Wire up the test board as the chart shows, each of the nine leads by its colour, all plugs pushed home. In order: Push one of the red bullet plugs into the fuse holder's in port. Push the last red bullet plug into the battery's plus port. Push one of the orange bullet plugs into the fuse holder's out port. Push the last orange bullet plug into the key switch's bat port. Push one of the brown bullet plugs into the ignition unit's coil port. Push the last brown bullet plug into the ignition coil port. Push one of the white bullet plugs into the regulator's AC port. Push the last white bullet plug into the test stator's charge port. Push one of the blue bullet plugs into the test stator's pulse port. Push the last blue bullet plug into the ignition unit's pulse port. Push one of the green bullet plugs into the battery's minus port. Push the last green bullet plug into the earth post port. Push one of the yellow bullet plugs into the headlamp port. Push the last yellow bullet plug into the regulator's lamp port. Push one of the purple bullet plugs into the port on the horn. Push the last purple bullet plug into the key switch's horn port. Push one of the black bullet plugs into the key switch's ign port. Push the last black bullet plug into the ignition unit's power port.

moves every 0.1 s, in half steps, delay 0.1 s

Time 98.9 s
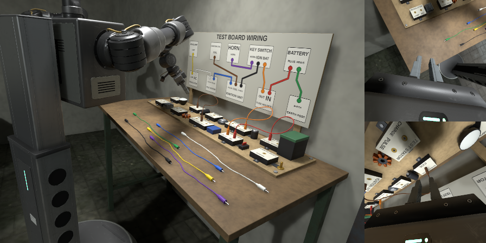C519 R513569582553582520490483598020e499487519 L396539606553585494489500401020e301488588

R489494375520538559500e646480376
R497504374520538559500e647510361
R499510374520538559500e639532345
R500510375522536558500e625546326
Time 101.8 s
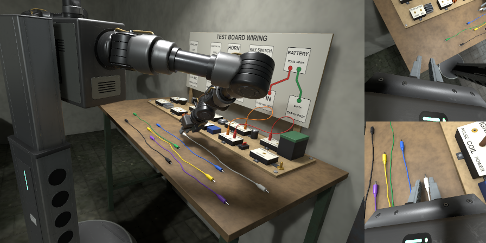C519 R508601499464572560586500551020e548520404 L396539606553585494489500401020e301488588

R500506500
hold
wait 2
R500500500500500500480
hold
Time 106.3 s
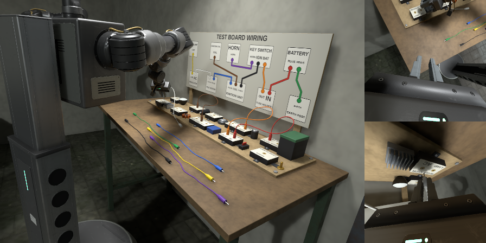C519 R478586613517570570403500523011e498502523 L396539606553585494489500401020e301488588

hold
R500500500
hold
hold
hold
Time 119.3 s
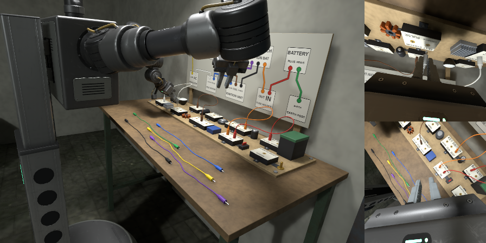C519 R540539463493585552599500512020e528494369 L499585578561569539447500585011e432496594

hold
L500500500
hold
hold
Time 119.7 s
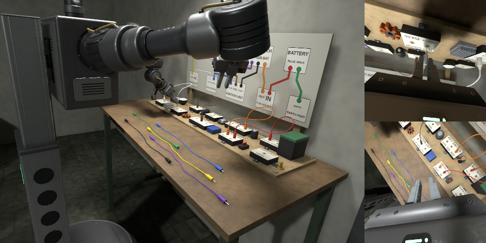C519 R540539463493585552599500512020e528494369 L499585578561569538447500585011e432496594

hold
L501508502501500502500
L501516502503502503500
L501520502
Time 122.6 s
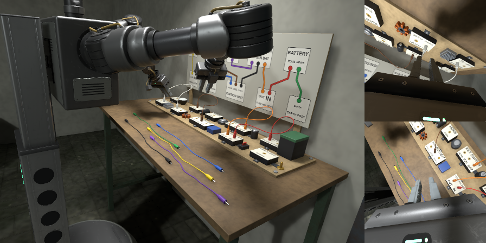C519 R524549483486582555597501523020e535494383 L487573570552577536427518566020e432483591

R421544597510482503500 L449442507451444498500e424452537
R417544590510482503500 L446450521451446498500e405472551
R411544587510482503500 L445456531449446498500e391486558
R410544582510482503500 L446462540451446498500
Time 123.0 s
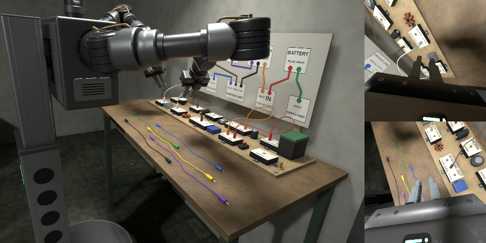C519 R510557501478579558594501534020e542498404 L478563570543586527411535530020e416473597

R409550573510484503500 L447464541451446498500
R408562559510484503500 L445466542451446498500
R417574543507484502500 L445466544451446498500
R433588531507486502500e493578560 L445466544451446498500
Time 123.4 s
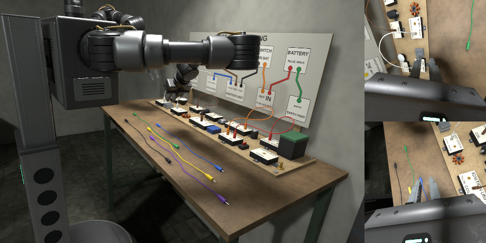C519 R491568517469575559589501546020e544508425 L466555578538592511410539480020e391474608

R457584523e491576537 L445468544453448497500
R477570514e492564520 L445466544453448497500
R489548506502498499500e492544509 L447466541453448497500
R496532501 L445468542453448497500
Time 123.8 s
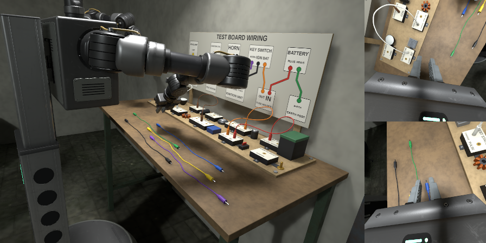C519 R478586523464572559585500553020e542523435 L453547589540591490432523430020e366481613

R500520500 L445470544461456498500
R502510499 L449470543472470499500
R502504499 L462476530485484499500
L482488515
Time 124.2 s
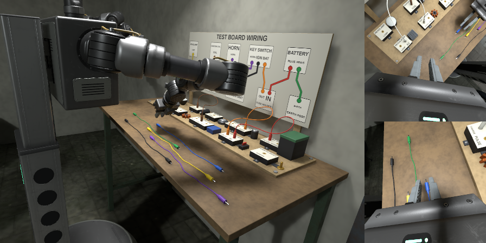C519 R477591524463572559585500553020e541527435 L441540598547586479458501409020e347489612

hold
hold
hold
hold
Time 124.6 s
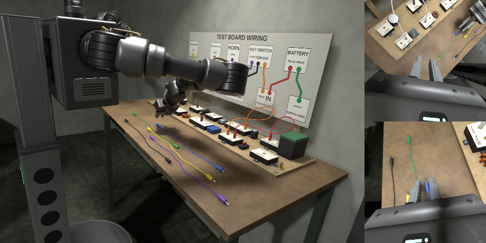C519 R478591524463572559585500553020e541527435 L439538600548585478460499408020e344490612

R497520497
R496538495
R496542495498502501500
R499536496
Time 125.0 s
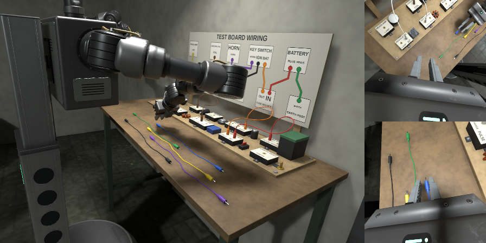C519 R477595523463572559585500553020e541531434 L439538600548585478460499408020e345490612

R499528498
R500522500
R500514500
R500506500
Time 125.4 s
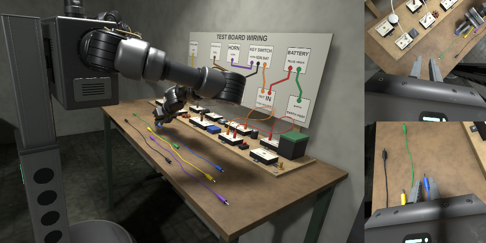C519 R477602523464572559585500553020e540536434 L439538600548585478460499408020e345490612

R500502500
hold
hold
R499500498500500500480
hold
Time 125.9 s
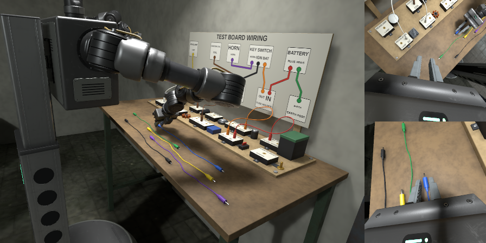C519 R477602523464572559585500553020e539536434 L439538600548585478460499408020e345490612

R500500500
hold
hold
hold
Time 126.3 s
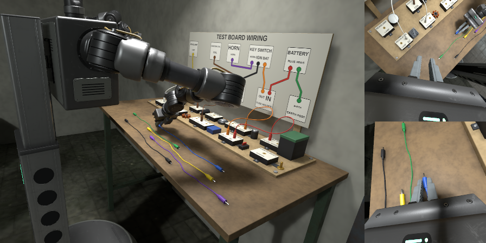C519 R477603523464572559585500553011e539536434 L439538600548585478460499408020e345490612

R500468500500498500500
R501436502500494494500e510440518
R505418509495482474500e507392559
R508422518488468453500
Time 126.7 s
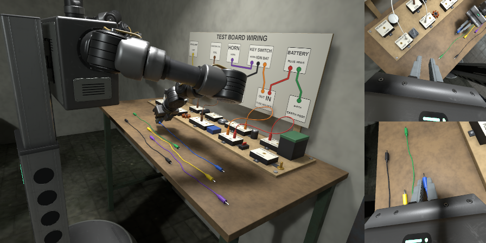C519 R477596523464573558584499554011e540531435 L439538600548585478460499408020e345490612

R517432530485460444500
R522446541484458440500
R529462547484458440500
R535472552484458442500
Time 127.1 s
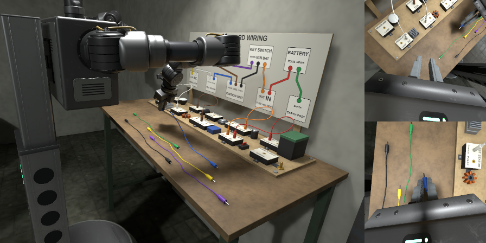C519 R480583528477586546566479572011e536504456 L439539600548585478460499408020e345490612

R536482555484458442500
R535488560486458441500e413436597
R536492562486458439500
R537492559486458439500
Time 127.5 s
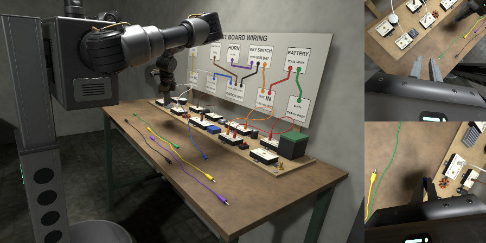C519 R487578540507594532524467591011e520488477 L439538600548585478460499408020e345490612

R536492557486458441500
R537492559488458441500
R537492559488456441500
R537494559487458443500e433520550
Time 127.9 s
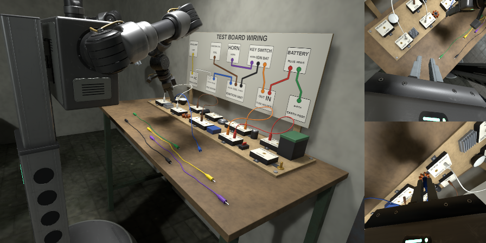C519 R495576553537588530481475595011e501482493 L439538600548585478460499408020e345490612

R539506565488460447500e450544545
R541520564490466453500e464560538
R530536545494480470500e483564525
R514548523e502564512
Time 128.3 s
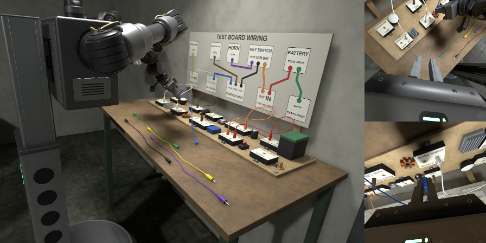C519 R502576565557574536452494588011e489489502 L439538600548585478460499408020e345490612

R505542509e511550502
R501528502e509534501
R500514500e508522499
R499508498e509516497
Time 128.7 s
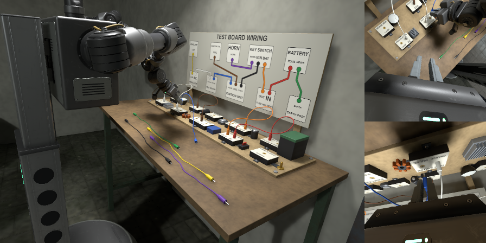C519 R505585570561570538447500585011e490500504 L439538600548585478460499408020e345490612

hold
hold
hold
hold
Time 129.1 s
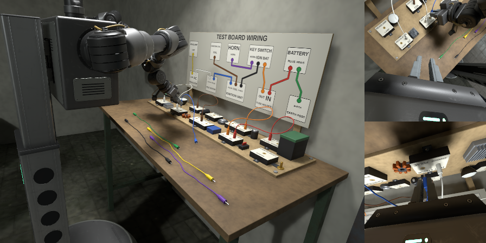C519 R505586570561570538447500585011e491502503 L439539600548585478460499408020e345490612

R500510500501500497500
R500518500502498495500
R500520500
R500518500e504524501
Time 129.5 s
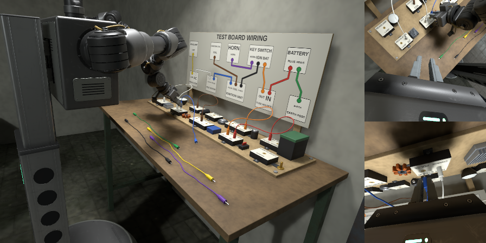C519 R505588570562568539446500584011e491504504 L439538600548585478460499408020e345490612

R499520498e510532499
R499522498e508530499
R500526500
R500526500
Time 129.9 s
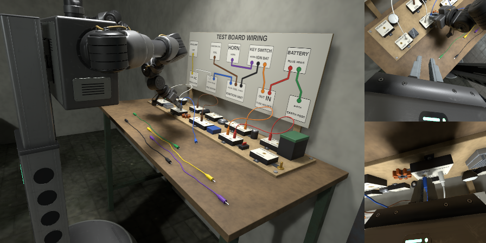C519 R505591569563567540446500584011e492509504 L439538600548585478460499408020e345490612

R500526500
R500520500e508518497
R500514500498500505500e513518494
R500508500e514514493
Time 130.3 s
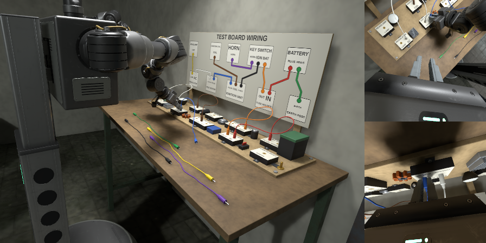C519 R505593570564566540447500585011e492511504 L439538600548585478460499408020e345490612

R500506500
hold
hold
R500506500499500503510
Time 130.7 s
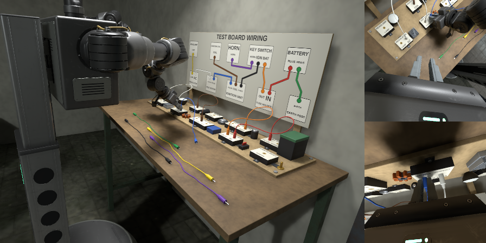C519 R505593570563567540447500585011e493513503 L439538600548585478460499408020e345490612

R500506500499500503509
hold
hold
R497494497
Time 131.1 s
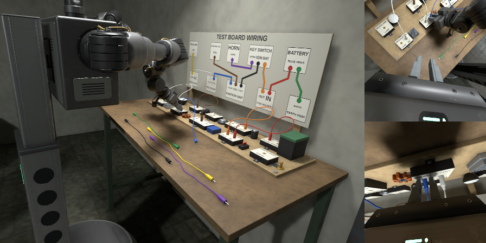C519 R505594570562568539447500585020e493513503 L439539600548585478460499408020e345490612

R483478489
R468456481
R461428478e481430506
R463404477e467392507
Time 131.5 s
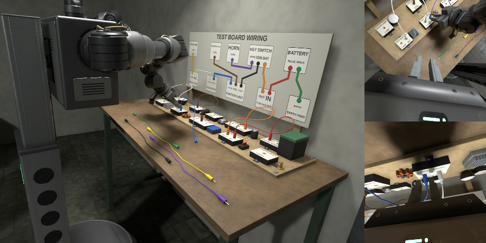C519 R502589568562568540447499585020e493510503 L439538600548585478460499408020e345490612

R470392481e466384499
R478392484e475394488
R483406489e482418485
R489426491
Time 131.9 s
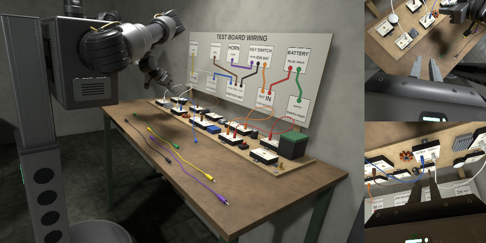C519 R495568564562568540446499584020e488488502 L439538600548585478460499408020e345490612

R494456494
hold
hold
hold
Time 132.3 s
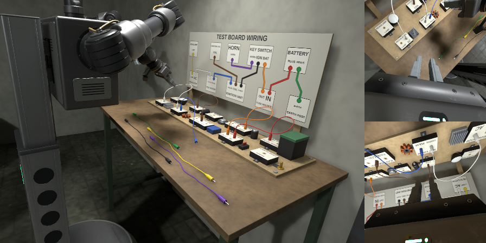C519 R493558562562568539447500585020e487480500 L439538600548585478460499408020e345490612

hold
B500500499
B500500492
B500500479
R504500499 L503500497 B500500464
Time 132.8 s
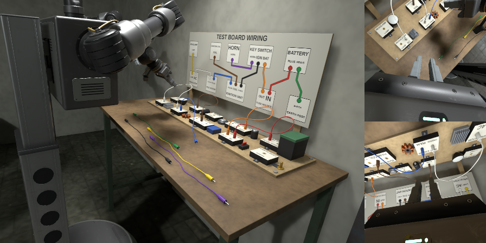C519 R495558561563568538448500585020e487480499 L441538599548585477459499409020e346490612

B500500450
R507500496 L507500496 B500500440
B500500433
B500500430
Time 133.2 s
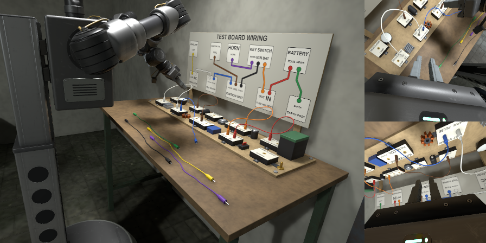C519 R510558544568568528462500593020e492480486 L463539590544585470445499417020e368490618

R497500499 B500500428
R499500498 B500500432
B500500438
B500500447
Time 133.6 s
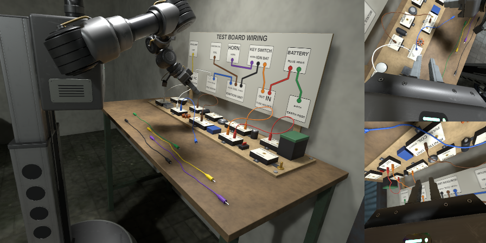C519 R524558521572568515480500598020e495480465 L486539575537585462430499429020e402490620

B500500458
R497498503 B500500473
L497498503 B500500487
R498500505 L496500506
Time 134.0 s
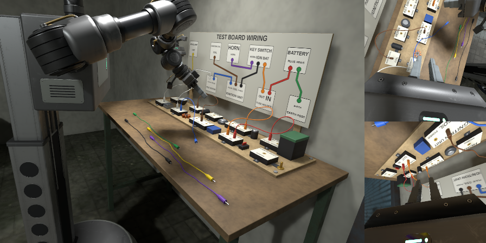C519 R531558503573568505494499600020e495480452 L501539562531585458421499439020e423490618

R497500503
R498500501 L498500501
hold
hold
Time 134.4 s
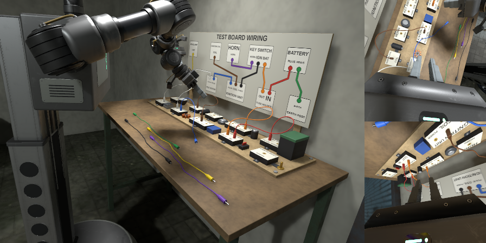C519 R530558503573568505494500600020e494480452 L501539562532585458421499439020e423490618

R499494471503504503500e501474483 L505510473500502500500
R495490441508510506500e498446465 L513522445497504499500
R496484413522526514500e501426441 L522534414496512499500
R494482396531540523500e502420419 L525540394495520498500
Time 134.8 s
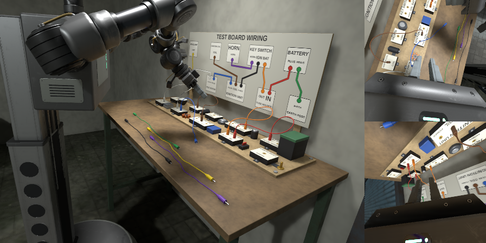C519 R530557496572570504499495600020e494474448 L502542555531584456420498440020e427490617

R495482392537546528500e509428397 L528546385492524496500
R494482394539548529500e524452378 L528546385490524497500
R494482401538550529500e532476364 L529544387490524497500
R494482401540550531500e530488352 L528546385492524494500
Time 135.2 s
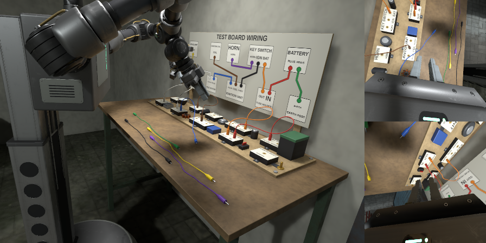C519 R529553474558581503534472590020e497461428 L509551532524581447411497455020e443490611

R493484399539548529500e520496343 L528546385492524494500
R495482398539548529500e508504339 L527544387490524495500
R493482399538550529500 L527546387490524497500
R494480401538550529500 L528548389492524496500
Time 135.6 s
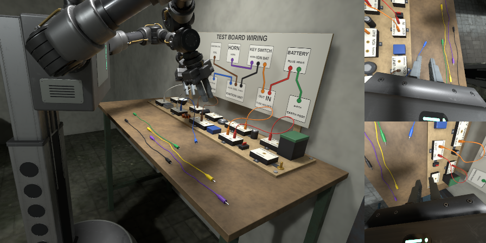C519 R528550455544589509565462566020e502459396 L514560511517578440405498470020e462494600

R494482401539548529500 L528558395492524494500
R495484400539548527500 L525568405490522495500e565554429
R495484398539548527500 L518580424492518496500e551558440
R493482399539548529500 L513586445495514498500e539560447
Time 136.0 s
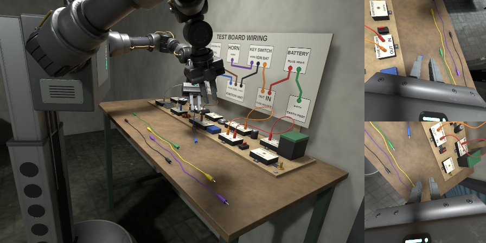C519 R527546431529593523592466522020e497466361 L520574487507573432401499489020e479504585

R492482401539548529500 L508576468497508497500
R494482401537548528500 L505558484
R493482399534546526500 L501540496
R494482401531540523500 L500524500500500500500
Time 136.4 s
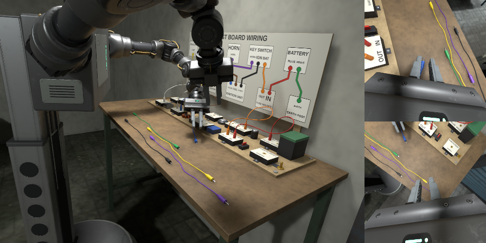C519 R526542413521590539597483485020e481479332 L522587480504572431400500494020e485515577

R494484413522528516500 L501514502
R496488432511514509500 L500508500
R498494463
R501498489501502502500
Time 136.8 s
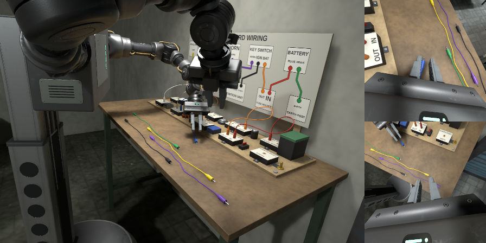C519 R525539394520585549593499463020e466489317 L522591480504572431400500494020e485517577

R501500502
hold
L500502500
L501518502
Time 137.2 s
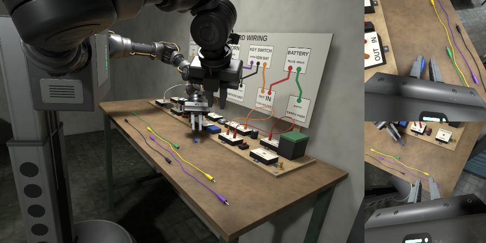C519 R525539393520585550593500463020e465490317 L522591480504572431400500494020e485517577

L500536506500502500500
L500542506
L501538504500502500500
L500528500
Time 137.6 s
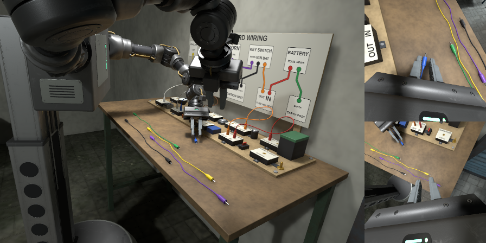C519 R525539393520585549593500463020e466490317 L522598481503572431400500495020e485521576

L499520498
L499512498
L498508501
hold
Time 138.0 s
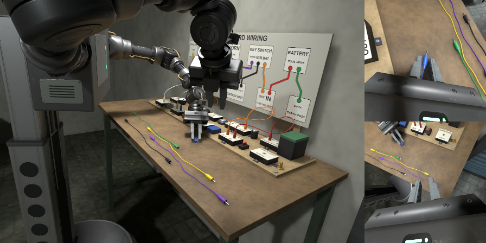C519 R525539393520585549593500463020e466490317 L522602481503572431400500495020e485524575

hold
hold
L500500500500500500480
hold
hold
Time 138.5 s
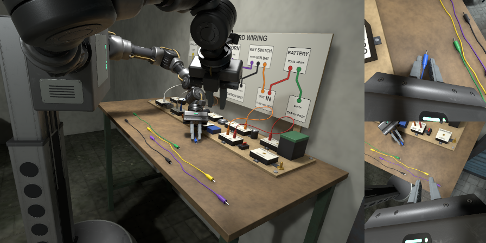C519 R525539393520585549593500463020e466490317 L522602481503572431400500495016e485525575

hold
hold
hold
L501466502501502497500e501472504
L501434504504506494500e504442505
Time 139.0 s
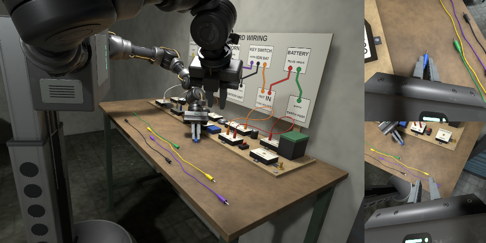C519 R525539393520585549593500463020e466490317 L522602481503572431400500496011e485525575

Re501498502 L499418511519518481500e511408494
L498422520534532469500e514388478
L502430531542540462500e511380469
L503446546545544459500
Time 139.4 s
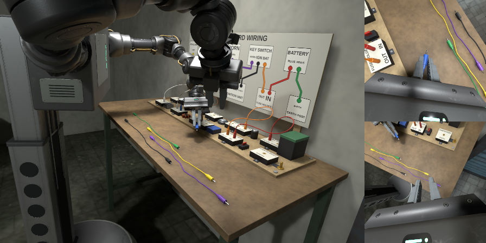C519 R525539393520585549593500463020e466490317 L522586484506582443402516513011e487508574

L503460558545544459500
L504472566545544459500
L502484569545542459500
L503490571545542457500
